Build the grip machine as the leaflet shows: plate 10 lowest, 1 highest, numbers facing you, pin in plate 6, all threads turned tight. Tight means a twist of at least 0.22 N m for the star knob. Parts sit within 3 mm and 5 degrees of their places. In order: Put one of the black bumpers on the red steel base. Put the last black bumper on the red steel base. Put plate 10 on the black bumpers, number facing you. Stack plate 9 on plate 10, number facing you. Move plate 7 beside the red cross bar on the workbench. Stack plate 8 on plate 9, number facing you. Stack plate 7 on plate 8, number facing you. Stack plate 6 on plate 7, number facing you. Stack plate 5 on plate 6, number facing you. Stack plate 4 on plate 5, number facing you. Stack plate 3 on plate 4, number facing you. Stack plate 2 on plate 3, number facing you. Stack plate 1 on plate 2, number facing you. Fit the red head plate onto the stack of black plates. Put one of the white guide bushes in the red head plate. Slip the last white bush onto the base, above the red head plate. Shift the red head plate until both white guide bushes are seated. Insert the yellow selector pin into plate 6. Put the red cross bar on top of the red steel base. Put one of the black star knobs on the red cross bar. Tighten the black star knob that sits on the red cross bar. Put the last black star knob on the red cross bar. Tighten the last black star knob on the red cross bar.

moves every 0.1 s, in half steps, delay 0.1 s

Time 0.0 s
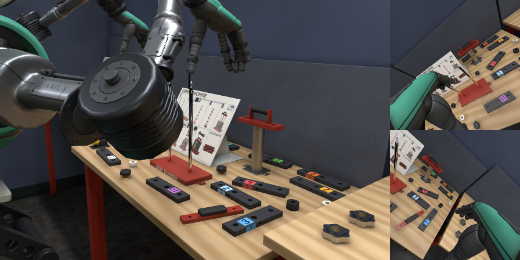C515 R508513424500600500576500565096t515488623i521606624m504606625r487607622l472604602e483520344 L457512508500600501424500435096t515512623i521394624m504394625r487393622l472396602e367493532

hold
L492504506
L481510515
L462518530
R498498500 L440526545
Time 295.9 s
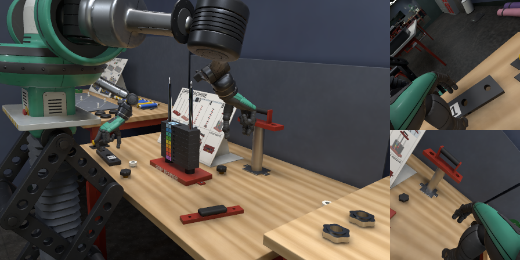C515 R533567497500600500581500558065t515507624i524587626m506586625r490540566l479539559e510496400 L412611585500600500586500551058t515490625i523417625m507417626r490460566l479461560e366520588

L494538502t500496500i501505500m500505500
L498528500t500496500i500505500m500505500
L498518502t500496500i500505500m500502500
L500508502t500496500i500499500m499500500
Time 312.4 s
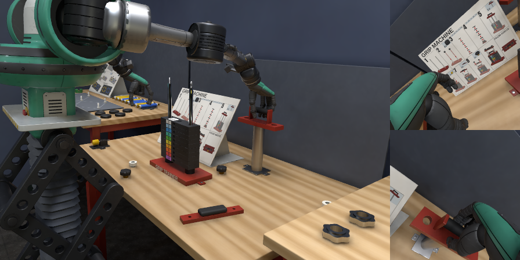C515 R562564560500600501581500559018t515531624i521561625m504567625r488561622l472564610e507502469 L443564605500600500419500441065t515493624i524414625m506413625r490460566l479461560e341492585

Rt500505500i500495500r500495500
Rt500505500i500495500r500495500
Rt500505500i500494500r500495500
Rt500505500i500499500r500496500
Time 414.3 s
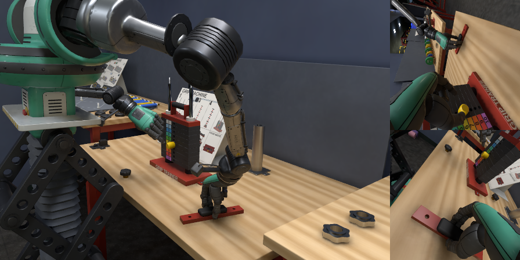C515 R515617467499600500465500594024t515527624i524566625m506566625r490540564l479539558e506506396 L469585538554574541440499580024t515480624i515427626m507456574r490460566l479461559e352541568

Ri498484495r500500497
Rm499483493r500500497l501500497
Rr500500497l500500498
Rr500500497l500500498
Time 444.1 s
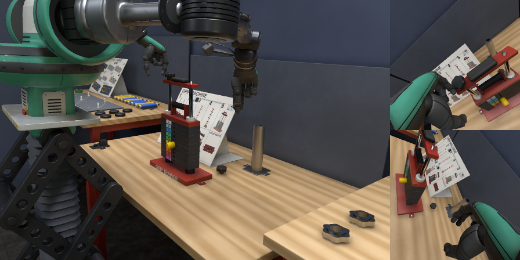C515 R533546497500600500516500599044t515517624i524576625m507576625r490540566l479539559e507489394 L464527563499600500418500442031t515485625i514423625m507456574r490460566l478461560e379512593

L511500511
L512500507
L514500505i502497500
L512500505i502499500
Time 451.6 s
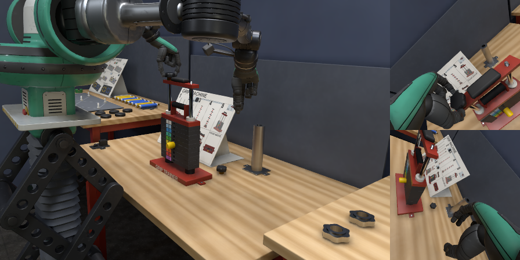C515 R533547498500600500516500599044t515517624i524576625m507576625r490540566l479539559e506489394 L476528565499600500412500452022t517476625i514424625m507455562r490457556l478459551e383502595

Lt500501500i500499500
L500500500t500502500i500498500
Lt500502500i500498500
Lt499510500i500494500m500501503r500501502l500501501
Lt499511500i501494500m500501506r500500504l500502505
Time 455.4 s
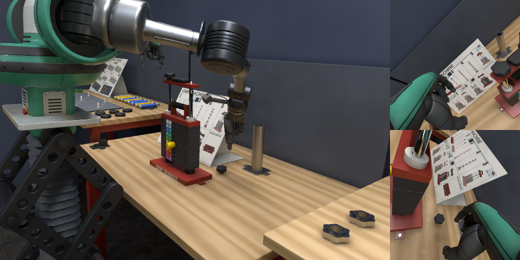C515 R532589535499600499499501600037t515511624i515583625m506544574r490540566l479539559e515509440 L454528594499600500412499452037t515489625i515418625m507456574r490459566l479461560e347492588

R497560552502494498500 L455602549
R498536532502496498500 L462606538
R499516514 L469608526
R500504504 L477600515
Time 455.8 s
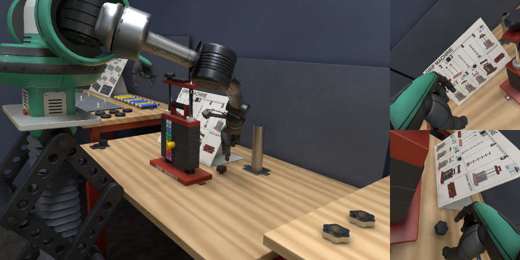C515 R531601545499600500495500600038t515510624i515583625m506544575r490540566l479539559e511517450 L446550603499600499412499452037t515489625i515418625m507456574r490459566l479461560e340490584

L484576509
L492548502
L496522500
hold
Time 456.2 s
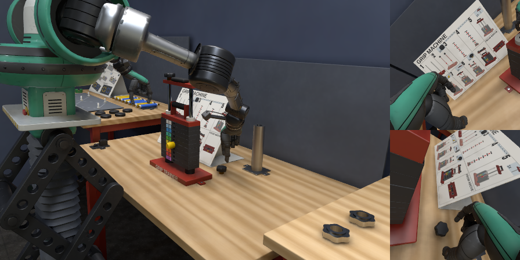C515 R531601546500600500495500600038t515510624i515583625m506544575r490540566l479539559e511517450 L443564605499600499412499452037t515489625i515418625m507456574r490459566l479461560e341491585

hold
hold
hold
R498510506
R495522512t500503500i500497500
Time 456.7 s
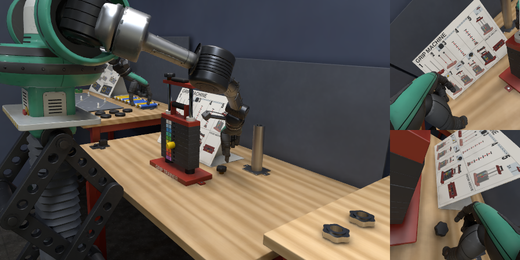C515 R531601546500600500495500600038t515510624i515583625m506544575r490540566l479539559e510517451 L443564605499600500412499452037t515489625i515418625m507456574r490459566l479461560e341491585

R487538517t500504500i500496500m500500499r500500499
R487544517t500508500i500492500m500500497r500501498l500501498
R489546513t500501500i500499500m500500499r500501500l500501500 L500500500
R492538506m500500501r500500501l500500501
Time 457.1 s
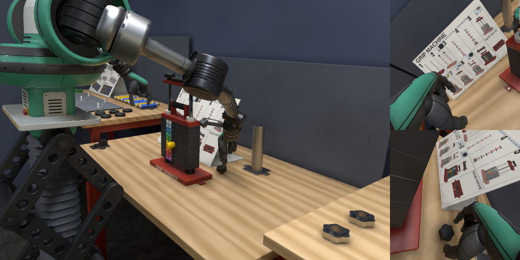C515 R529610549500600500495500600029t515516624i515577625m506544573r490541565l479540558e506523456 L443564605499600500412499452037t515489625i515418625m507456574r490459566l479461560e341491585

R494526502
R498516500
hold
R500502498
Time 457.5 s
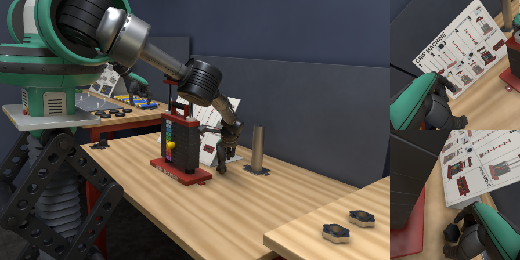C515 R529614550500600500495500600033t515514624i515580625m506544574r490540566l478539560e503526458 L443564605499600500412499452037t515489625i515418625m507456574r490459566l479461560e341491585

hold
Rt500505500i500495500
hold
Rt500505500i500495500
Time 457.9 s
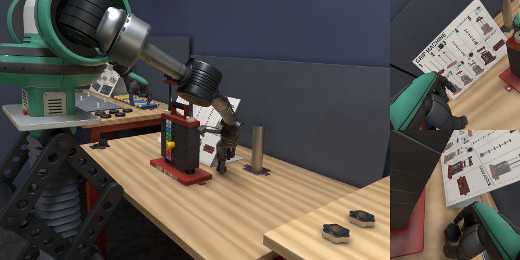C515 R528614550500600500495500600028t515517624i515576625m506544574r490540566l478539560e503526458 L443564605499600500412499452037t515489625i515418625m507456574r490459566l479461560e341491585

Rt500504500i500495500
Rt500504500i500495500
R500500500t499500500i500501500
Rt500504499i500495499m500500499r500500499l500500499
Rt501510498i501489498m500500497r500500497l501500497
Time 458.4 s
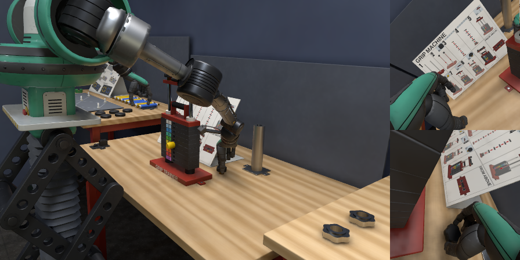C515 R529614550500600500495500600025t515519625i515574625m506544574r490540566l478539560e503526458 L443564605499600500412499452037t515489625i515418625m507456574r490459566l479461560e341491585

Rt501514497i501485497
Rm500500497r500500497l501501497
Rt501515497i502486497m500500497r500500497
Rm500500497r500500497l500500498
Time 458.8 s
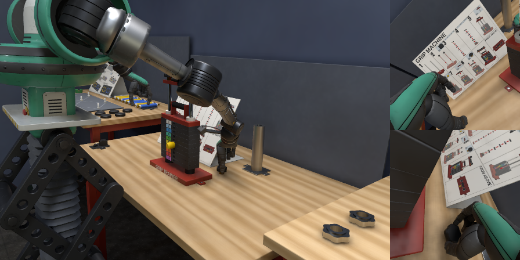C515 R528614550500600500495500600022t515521624i514572625m506544570r490540563l479540556e503526458 L443564605499600500412499452037t515489625i515418625m507456574r490459566l479461560e341491585

Rm500500497r500500497l500500498
hold
Rm500500497r500501497l500501498
hold
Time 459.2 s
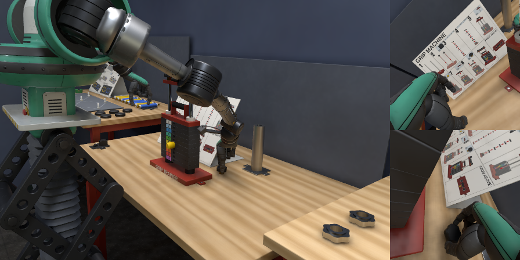C515 R528614550500600500495500600022t515521624i515572625m506544566r490540559l479540553e503526458 L443564605499600500412499452037t515489625i515418625m507456574r490459566l479461560e341491585

Rm500500497r500501498l500501498
hold
hold
R500490500m500501499r500501499l500501499
R500476500
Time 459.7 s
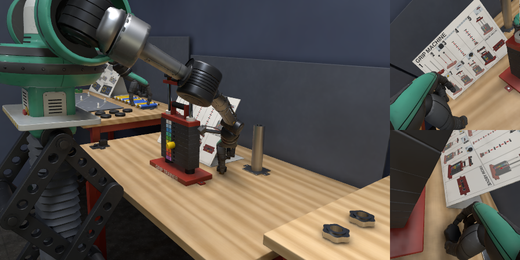C515 R528614550500600500495500600022t515521624i515572625m506544564r490541557l478541552e504526458 L443564605499600500412499452037t515489625i515418625m507456574r490459566l479461560e341491585

R502456500
R498440498r499501499e531454478
R497424488e538438466
R495412476
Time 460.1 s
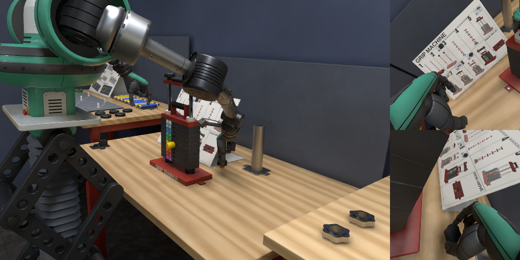C515 R528604549500600500495500600023t515521624i515572625m506545563r490542556l478542551e510517453 L443564605499600500412499452037t515489625i515418625m507456574r490459566l479461560e341491585

R502402462498504500500
R509396451498506500500
R521392447500508500500
R529390448500510500500e516438431
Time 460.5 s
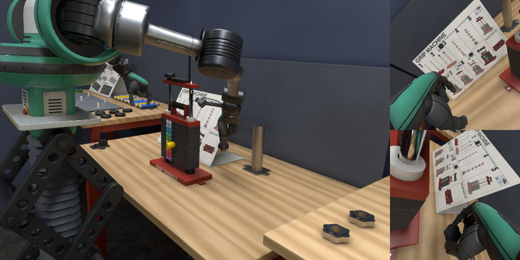C515 R529584541501600500498500600023t515521624i515572625m506545563r490543556l478542551e516503438 L443564605499600500412499452037t515489625i515418625m507456574r490459566l479461560e341491585

R529388452498510502500e508438435
R520384457498510502500e505442444
R506382464498510500500e499448444
R494382470498510500500e495450450
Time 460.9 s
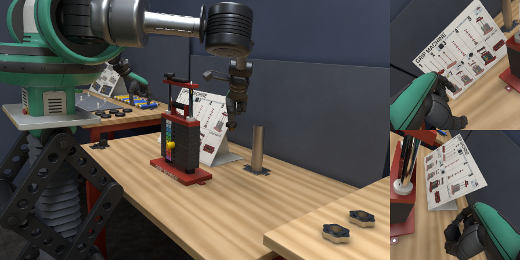C515 R533561531501600500506500600022t515521624i515572625m506545563r490543556l478542551e517491425 L443564605499600500412499452037t515489625i515418625m507456574r490459566l479461560e341491585

R477378481500512500500e494450464
R459386490500510502500e495452476
R442392503498508502500
R431402516498508500500
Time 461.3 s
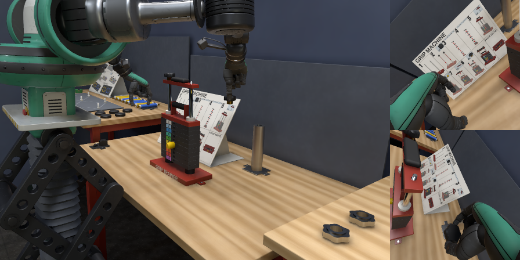C515 R527537527500600500513499599022t515521624i515572625m506545563r490543556l478542551e516481419 L443564605499600500412499452037t515489625i515418625m507456574r490459566l479461560e341491585

R419422528
R420442536500502500500
R434464534
R455482526
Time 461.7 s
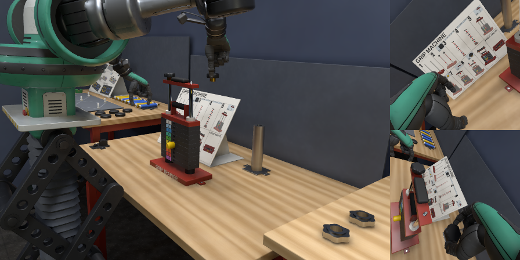C515 R511523533501600500516500599022t515521624i515572625m506545563r490543556l478542551e516475426 L443564605499600500412499452037t515489625i515418625m507456574r490459566l479461560e341491585

R479494513
hold
hold
hold
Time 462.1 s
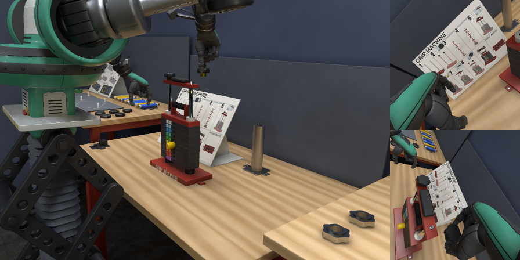C515 R507521535500600500516500599022t515521624i515572625m506545563r490543556l478542551e516474428 L443564605499600500412499452037t515489625i515418625m507456574r490459566l479461560e341491585

R490502503
R480504505
R466508508498500498500e499490516
R458512510e497486524
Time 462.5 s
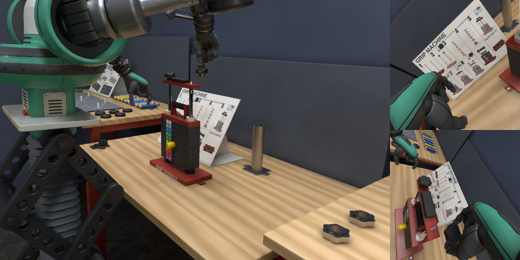C515 R504522536500600499516500599022t515521624i515572625m506545563r490543556l478542551e516473429 L443564605499600500412499452037t515489625i515418625m507456574r490459566l479461560e341491585

R460514510498500498500
R470516506
R482514503
R494512500
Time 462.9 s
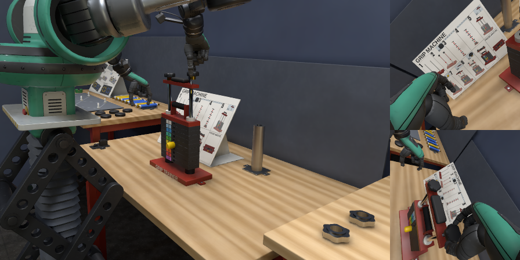C515 R497525538502600498516502599022t515521624i515572625m506545563r490543556l478542551e516472433 L443564605499600500412499452037t515489625i515418625m507456574r490459566l479461560e341491585

R500508498
R500504498
R500502500
hold
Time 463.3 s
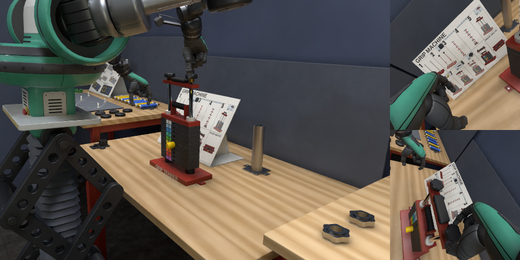C515 R496527538501600498516502599022t515521624i515572625m506545563r490543556l478542551e516473433 L443564605499600500412499452037t515489625i515418625m507456574r490459566l479461560e341491585

hold
hold
R500498500500522500500t503523494i503477493m500500501r500500501l501499501
R500498500500546500500t504534489i505467488
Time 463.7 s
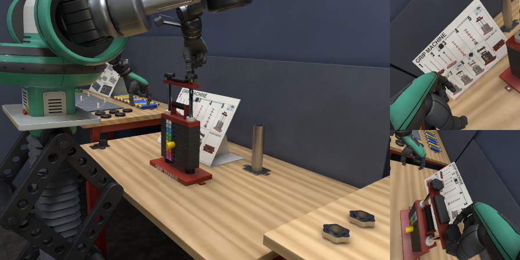C515 R497527538501600498517502598022t515521624i515572625m506545563r490543556l478542551e516472433 L443564605499600500412499452037t515489625i515418625m507456574r490459566l479461560e341491585

R500498500500568500500i505466487r500501500e490472535
R498498502500580500500t503526492i498474491m500500499
R498498502500580498500t505508498i494490497r500500499
R500498500500570498500t502499500i500501500m500500499r500499500e483474555
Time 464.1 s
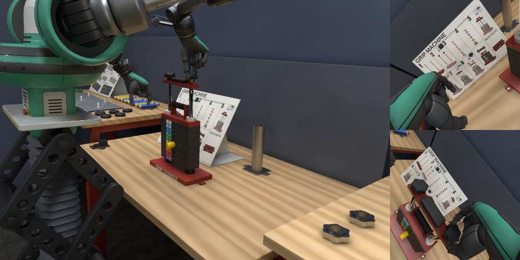C515 R497527538499600498562502578022t515521624i515571625m506545563r490543556l479541552e514468442 L443564605499600500412499452037t515489625i515418625m507456574r490459566l479461560e341491585

R500498498500544498500t500499500i501502500m500500501
Rt500499500i500502500m500500501
R500500498498494500500t500498500i500502500
R500498498500478500500t500497500i500503500
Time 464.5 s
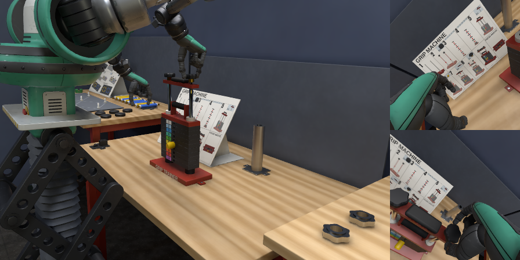C515 R497527538500600498580502559026t515519624i517575625m506545564r490542557l479541552e512465446 L443564605499600500412499452037t515489625i515418625m507456574r490459566l479461560e341491585

R500498496502450502500
R500498494504428502500t500498500m500499502r500499502l500499502
R502498494504428500500t500498500i499501500m500499506r500499504l500499504e513524439
R502500498502440500500i499501500m500499507l500499503
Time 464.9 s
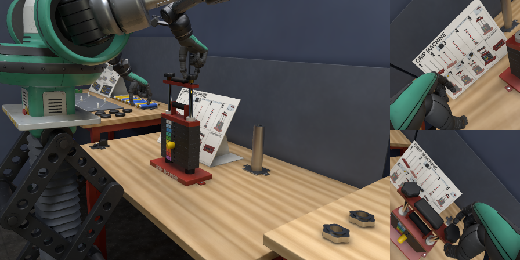C515 R497527537500600499552501585029t515516624i516577625m506544565r490541558l478540553e515470436 L443564605499600500412499452037t515489625i515418625m507456574r490459566l479461560e341491585

R500500500500464500500m500500506r500499506l501498503
Rm500500504l501498503
Rm500500503r500500504
Rr500500502
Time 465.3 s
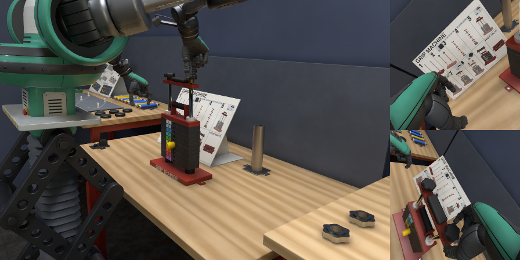C515 R497527537501600499533501595031t515515624i516578625m506543573r490540564l479538557e515471433 L443564605499600500412499452037t515489625i515418625m507456574r490459566l479461560e341491585

Rl500501501
R497498490502500502500
R497498482l500501501
R510500471
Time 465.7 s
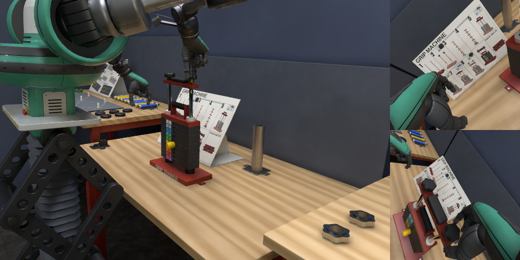C515 R496527536500600500533500594031t515515624i515580625m506543574r490540566l479539559e515472431 L443564605499600500412499452037t515489625i515418625m507456574r490459566l479461560e341491585

R522500463i499497500l500500501
R520500457
R504500456i500490500
R484500465i501489500e495494474
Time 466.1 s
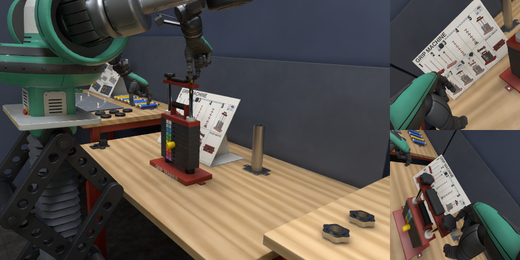C515 R500527529500600501533500594035t515515624i513586625m506543574r490540566l478539560e515473423 L443564605499600500412499452037t515489625i515418625m507456574r490459566l479461560e341491585

R465500478500500500500i502488500
R450500497i503491500
R443500513
R454498531
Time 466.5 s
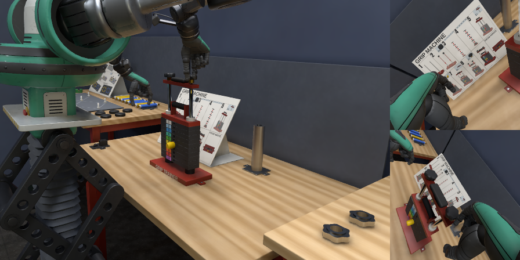C515 R494527525499600501534499594027t515515624i515570625m506543574r490540566l478539560e515472423 L443564604499600500412499452037t515489625i515418625m507456574r490459566l479461560e341491585

R472500538i501506500
R498500538i500507500
R518502529i500507500
R533500514i499505501
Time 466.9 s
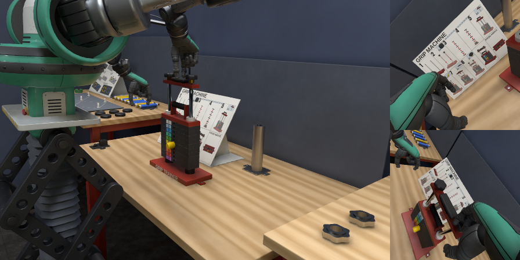C515 R489527533500600500533500594028t515515624i517573625m506543574r490540566l478539560e515471431 L443564605499600500412499452037t515489625i515418625m507456574r490459566l479461560e341491585

R546500501i498507501
R553502487
R549504471i496497500e498504464
R530502460i497492500
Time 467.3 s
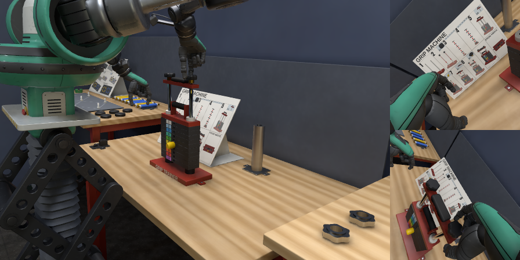C515 R497526533500600501532499595035t515515624i516588626m506543574r490540566l478539560e515472427 L443564606500600499412499452037t515489625i515418625m507456574r490459566l479461560e341491585

R508500456i499490500
R482498465i500489499
R465498478i502490499
R452498497i502492499
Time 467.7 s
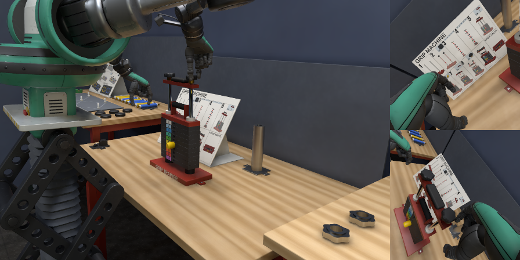C515 R498527526500600501534499594032t515515624i513580625m506543574r490540566l478539560e515473421 L443564605499600500412499452037t515489625i515418625m507456574r490459566l479461560e341491585

R443498513i502496500
R452498531i501503501
R470500540i500506502
R496502536i500508502e500490536
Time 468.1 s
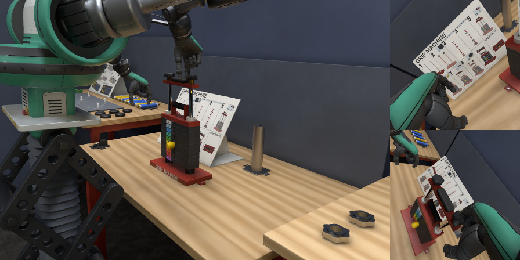C515 R489526529500600501533500594027t515515624i516571624m506543574r490540566l478539560e515471428 L443564605500600500412499452037t515489625i515418625m507456574r490459566l479461560e341491585

R518502529i500507501
R535500516
R546500501i498506500
R553500485i498504499
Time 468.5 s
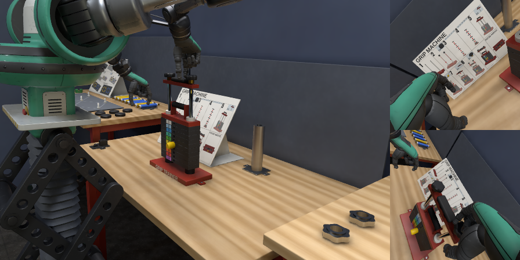C515 R492527534499600500532500595032t515515624i518581626m506543574r490540566l478539560e515471431 L443564605500600500412499452037t515489625i515418625m507456574r490459566l479461560e341491585

R549502471i497497499
R530502460i498492499
R508500458i498489500
R482498465i500489500
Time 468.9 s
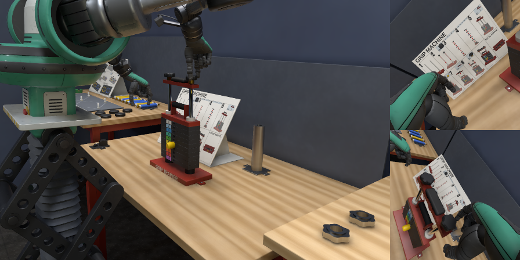C515 R500527529499600501533499594035t515515624i514586625m506543574r490540566l478539560e515473423 L443564605499600500412499452037t515489625i515418625m507456574r490459566l479461560e341491585

R463498478i501489500
R452498497e498486508
R443498513i502496500
R452498531i501503501
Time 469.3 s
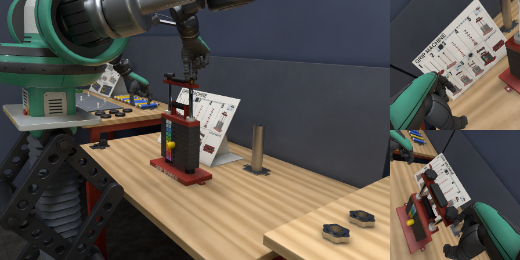C515 R494527525499600501534499594027t515515624i515570624m506543574r490540566l478539560e515471423 L444564604499600500412499452037t515489625i515418625m507456574r490459566l479461560e341491585

R470500538i500506501
R496502536i500508501
R518502529i500508501
R535500516
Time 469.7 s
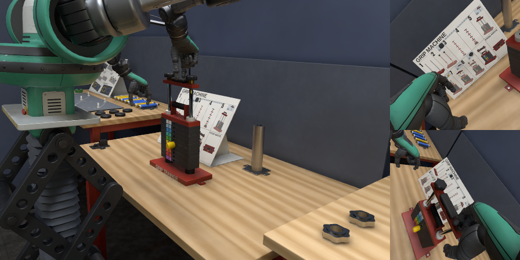C515 R489527533500600500533500594028t515515624i516574625m506543574r490540566l478539560e515471431 L443564605499600500412499452037t515489625i515418625m507456574r490459566l479461560e341491585

R546500501i498507500
R553502485i498504500
R549502471i498497499
R530502460i498492499
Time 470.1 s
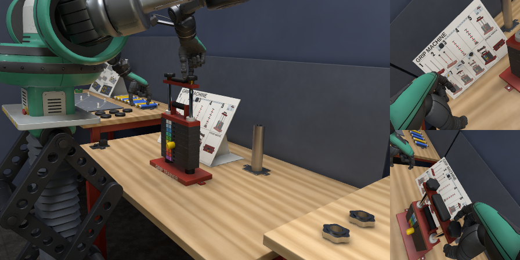C515 R497527533500600501533499595036t515515624i516588626m506543574r490540566l478539560e515473427 L443564606500600499412499452037t515489625i515418625m507456574r490459566l479461560e341491585

R506500458i498490499e496498458
R482500465i499489500
R465498478i501489500
R452500495
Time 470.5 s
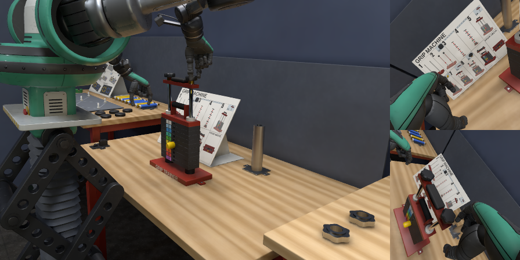C515 R499527526500600501534499594032t515515624i513581625m506543574r490540566l478539560e515473421 L443564605499600500412499452037t515489625i515418625m507456574r490459566l479461560e341491585

R443500513i502494500
R449502529i501503501
R468502538i501505501
R496502536i500507501
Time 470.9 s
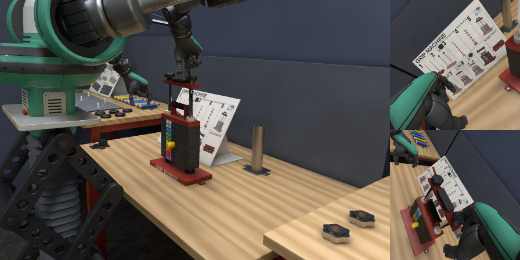C515 R489527529500600501533500594027t515515624i515571624m506543574r490540566l478539560e515471428 L443564605500600500412499452037t515489625i515418625m507456574r490459566l479461560e341491585

R518502529i500507501
R535500514
R544500504i498506500e499500490
R538502496i498504500
